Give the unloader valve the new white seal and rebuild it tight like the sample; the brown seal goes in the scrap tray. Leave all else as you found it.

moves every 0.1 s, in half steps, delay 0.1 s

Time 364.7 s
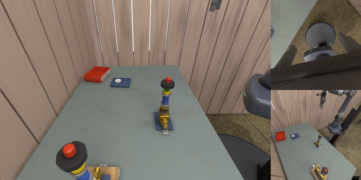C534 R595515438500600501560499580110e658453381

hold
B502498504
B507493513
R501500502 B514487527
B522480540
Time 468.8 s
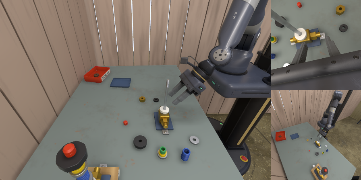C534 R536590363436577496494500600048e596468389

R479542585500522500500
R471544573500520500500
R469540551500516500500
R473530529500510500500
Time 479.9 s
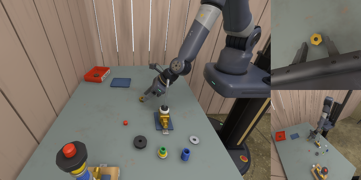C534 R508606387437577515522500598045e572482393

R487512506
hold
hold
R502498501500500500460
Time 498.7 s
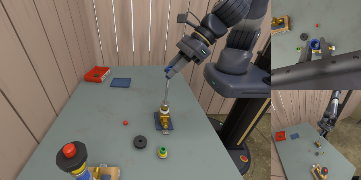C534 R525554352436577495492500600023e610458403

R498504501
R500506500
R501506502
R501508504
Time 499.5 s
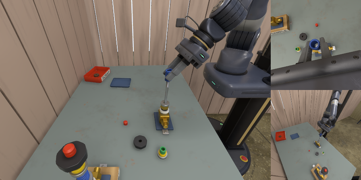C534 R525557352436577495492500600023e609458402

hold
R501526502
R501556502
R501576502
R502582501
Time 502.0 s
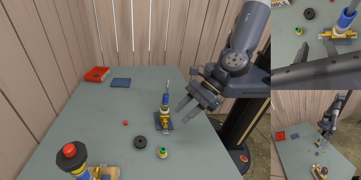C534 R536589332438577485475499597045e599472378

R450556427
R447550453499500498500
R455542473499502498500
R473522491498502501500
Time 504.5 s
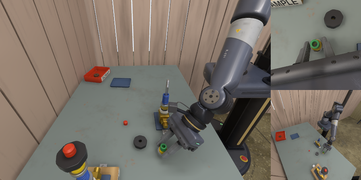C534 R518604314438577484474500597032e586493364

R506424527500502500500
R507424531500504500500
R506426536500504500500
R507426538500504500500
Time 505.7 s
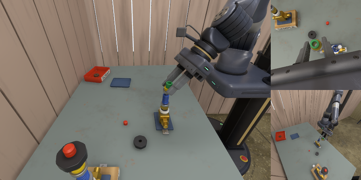C534 R523559339437577490485500599032e604463394

R511476561500508500500
R510498551500508500500
R504506530
R501502512
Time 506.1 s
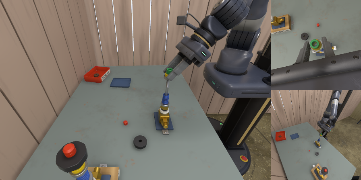C534 R525555351436577494491500600032e609458402

hold
hold
R500502500
R500508500
R501512502
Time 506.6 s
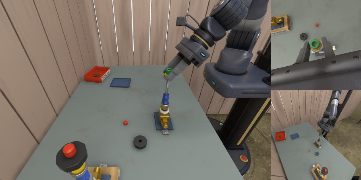C534 R525556352436577494492500600032e609458402

R501512502
hold
hold
hold
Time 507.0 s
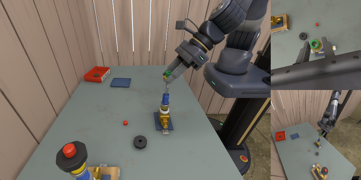C534 R525558352436577494492500600032e608459401

R501506504
R501512504
R502516501
R502520501
R501528502
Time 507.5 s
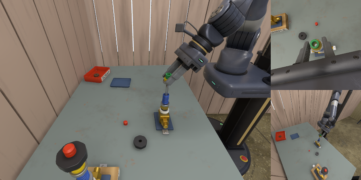C534 R525561352436577494492500600032e607459400

R501538502
R501542502
R501540502
R501528504
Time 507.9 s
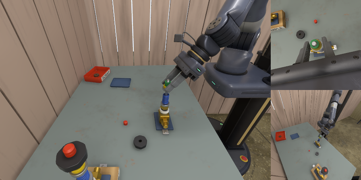C534 R525567352436577494492500600032e603462396

R501514504
R501504502
hold
hold
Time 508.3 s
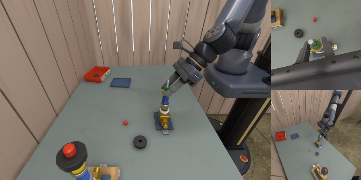C534 R525573352436577494492500600032e601463394

R501500502500500500513
hold
hold
hold
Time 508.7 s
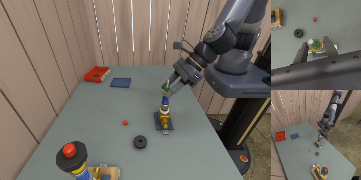C534 R525573352436577494492500600045e601464394

R513492502500498500500
R532480503500496500500
R542456502499492498500
R537430500500488492500
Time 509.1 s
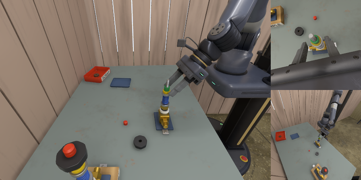C534 R529570352436577493489500599045e604462395

R521418492502486485500
R499418482505482480500
R480432474507478475516
R466456468508476471500
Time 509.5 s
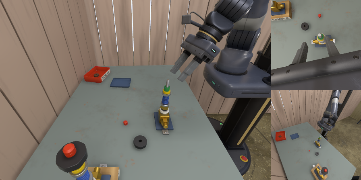C534 R532553349447584488478500597045e613457405

R458488464508476469500
R451520460510476470500
R447548459511476472500
R447570461511478474500
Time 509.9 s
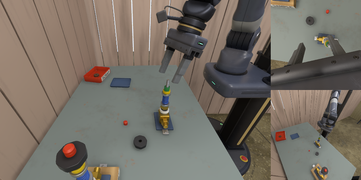C534 R524551342467593487463500593061e602461399

R450584464510480476500
R455594467509484481500
R458596470508486485500
R463598473509486487500
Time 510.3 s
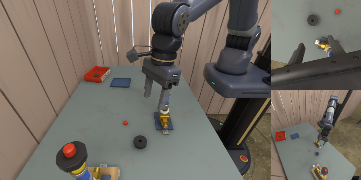C534 R512572333488599493449500586061e582478386

R466600474507488488500
R469600478507490490500
R474594481506492492500
R481576485505494495500
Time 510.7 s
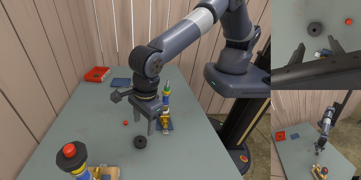C534 R504594327498600499441500581061e568500376

R489552491501496498500
R497524497
R501504502
hold
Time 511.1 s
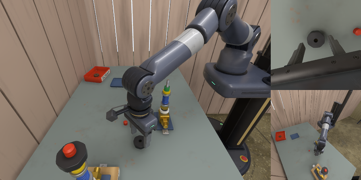C534 R502604325500600500439500579061e564512373

R501498502500500500500
hold
hold
hold
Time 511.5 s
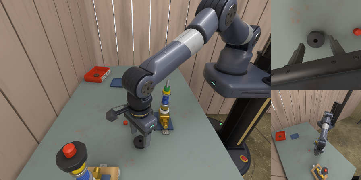C534 R502604325500600500439500579061e563513373

hold
R504496501
hold
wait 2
R501522502
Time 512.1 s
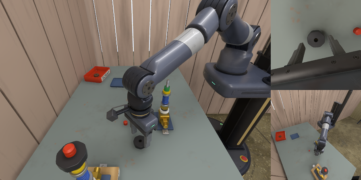C534 R502604325500600500439500579061e564512373

R501544502500500500460
R502534501500500500460
R502510501500500500460
R502498501500500500460
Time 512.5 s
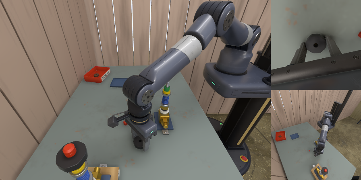C534 R502610325500600500439500579049e563516372

R501496502500500500490
R501480502500500500490
R503460503500496500490
R509434510498476501500
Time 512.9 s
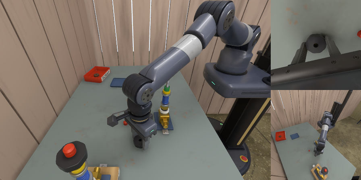C534 R502608325500600500439500579048e563516372

R518416520498454501500
R524402526500432500500
R530398531500414500500
R533398536500404500500
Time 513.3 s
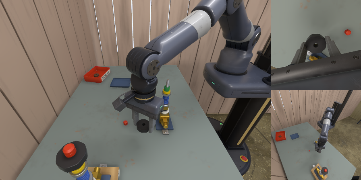C534 R506590329500600500413500549048e567502376

R536400540500398500500
R536406540500394500500
R536412538500392500500
R538424537500394500500
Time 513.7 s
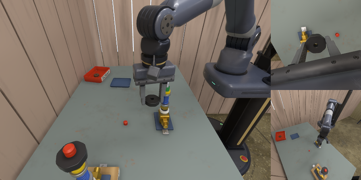C534 R513569337500600500403500474048e576484384

R538432539500392500500
R536440540500390500500
R536452540498392501500
R536470538498396501500
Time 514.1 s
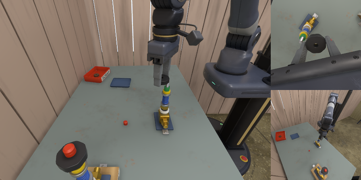C534 R521555345500600500452500412048e585473391

R533486536500402500500
R525510528500426500500
R516526518500454500500
R509522510500478500500
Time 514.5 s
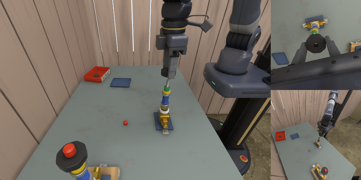C534 R527555352500600500513500401048e592467397

hold
hold
hold
R501502502
R501508502
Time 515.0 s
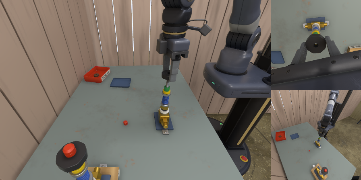C534 R527557352500600500519500402048e592467397

R502512501
R502512501
hold
hold
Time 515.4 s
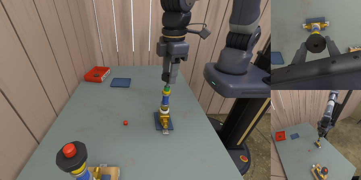C534 R527559352500600500518500402048e591467396

hold
R501510504
R501522504
R501522502
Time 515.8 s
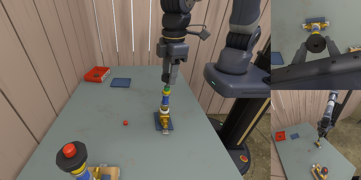C534 R527560352500600500518500402048e591467396

R502514501
R502506501
hold
R502500501
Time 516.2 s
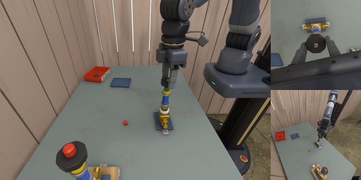C534 R527564352500600500518500402048e590468396

hold
R502500501500508500500
R502500501500546500500
R502500501500588500500
R502500501500608500500
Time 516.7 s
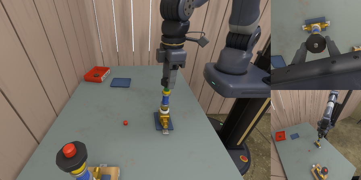C534 R527564352500600500504500400048e590468396

R502500501500612500500
R502500501500612500500
R502500501500612500500
R502500501501612498500
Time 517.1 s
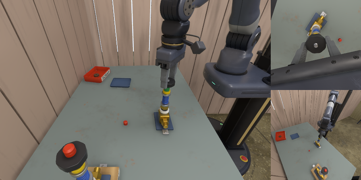C534 R527564352500600500430500428048e590468396

R502500501501612498500
R502500501501614498500
R503500503499612498500
R503500503499610498500
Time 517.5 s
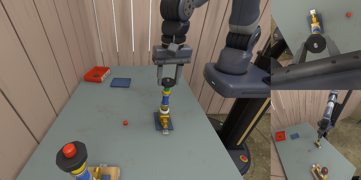C534 R527564352499600500400499505048e590468396

R503500503501612498500
R502500501501614498500
R502500501499612498500
R502500501499612498500
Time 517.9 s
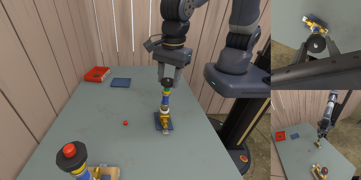C534 R527564352499600500437499577048e590468396

R502500501499612498500
R502500501499612498500
R502500501499612498500
R502500501500612500500
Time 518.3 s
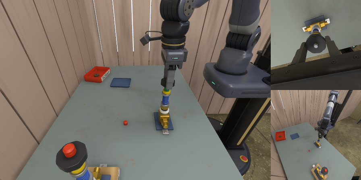C534 R527564352500600500515500599048e590468396

R502500501500612500500
R502500501499612498500
R502500501499612498500
R502500501500610500500
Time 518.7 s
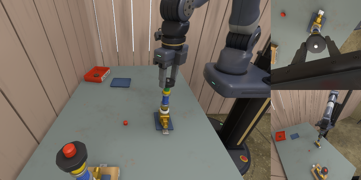C534 R527564352500600500584500555048e590468396

R502500501499612498500
R502500501499612498500
R502500501499606498500
R502500501499566498500
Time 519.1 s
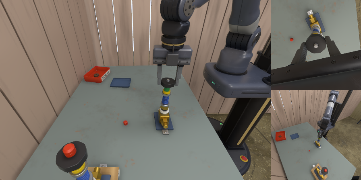C534 R527564352499600500597501475048e590468396

hold
R502500501499504498500
hold
hold
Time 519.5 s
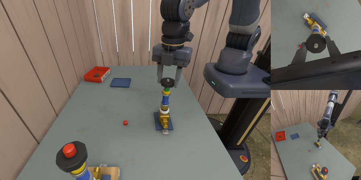C534 R527564352499600500585501448048e590468396

R502500501499498498513
R502500501499488498500
R502500501499450498500
R501498502500410500500
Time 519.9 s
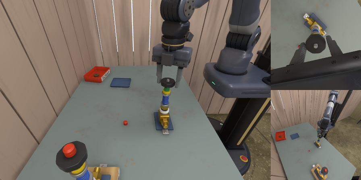C534 R527564352500600500587500451058e590468395

R501498502498392501500
R501498502498390501500
R501498504498388501500
R501498504500388500500
